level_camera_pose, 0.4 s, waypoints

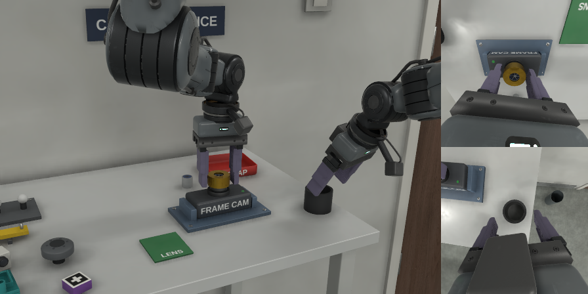R 221 401 950, -34 87 36, 73 0 69, 81. L 4 396 944, -1 100 0, -96 -1 -28, 53. Base. Camera 1270, 1 33 94, 100 -2 0
R555600488466587536573500569081 L501599486499600500404499472053 B500500500

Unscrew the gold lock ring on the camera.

L501599486500600500418500557053
